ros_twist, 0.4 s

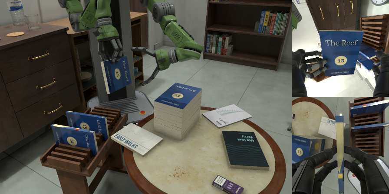R 470 -94 780, 31 4 -95, -60 -76 -23, 7, tips 18 -11 146, 18 12 146, -18 12 146, -18 -11 146. L 479 24 735, -42 -85 -31, 37 15 -92, 126, tips 19 83 141, 18 -83 141, -18 -83 141, -18 83 141. Base. Camera 1478 -254 1150, -83 26 -49, 31 95 -4

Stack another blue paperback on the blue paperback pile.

right_twist: {linear: {x: 0.008, y: 0.029, z: 0.034}, angular: {x: -0.06, y: -0.07, z: 0.44}}
right_gripper: {position: 0.000}
right_thumb: {thumb_x: 0.000, thumb_y: 0.000, thumb_z: 0.000}
right_index: {index_x: 0.000, index_y: 0.000, index_z: 0.000}
right_middle: {middle_x: 0.000, middle_y: 0.000, middle_z: 0.000}
right_ring: {ring_x: 0.000, ring_y: 0.000, ring_z: 0.000}
left_twist: {linear: {x: -0.020, y: -0.040, z: -0.007}, angular: {x: -0.15, y: 0.08, z: 0.01}}
left_gripper: {position: 0.126}
left_thumb: {thumb_x: 0.000, thumb_y: 0.000, thumb_z: 0.000}
left_index: {index_x: 0.000, index_y: 0.000, index_z: 0.000}
left_middle: {middle_x: 0.000, middle_y: 0.000, middle_z: 0.000}
left_ring: {ring_x: 0.000, ring_y: 0.000, ring_z: 0.000}
cmd_vel: {linear: {x: 0.000, y: 0.000}, angular: {z: 0.000}}
